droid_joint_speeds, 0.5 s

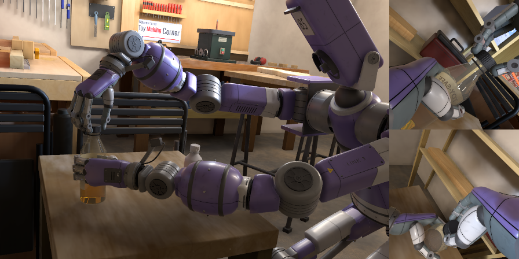R joints 128 24 -44 48 65 -83 -15, 757 -199 192, 0 0 -100, 86 51 0, 29, tips 16 23 125, 21 66 126, 4 67 126, -13 67 121. L joints 105 -8 -64 40 61 -2 76, 761 -231 97, 17 -98 -11, -99 -17 0, 29, tips 15 -21 124, 21 -70 125, 4 -58 124, -12 -66 121. Torso joints 164. Camera 924 650 410, -44 -87 -23, -90 43 11

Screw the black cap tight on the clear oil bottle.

[-0.07, 0.05, -0.11, 0.37, -0.41, -0.04, 0.95, 0.89, 0.003, 0.044, -0.010, 0.000, -0.017, -0.006, 0.000, -0.006, -0.003, 0.000, -0.011, 0.000, 0.00, 0.00, -0.01, 0.00, 0.00, 0.00, 0.00, 0.86, 0.000, 0.000, 0.000, 0.000, 0.000, 0.000, 0.000, 0.000, 0.000, 0.000, 0.000, 0.000, 0.000]
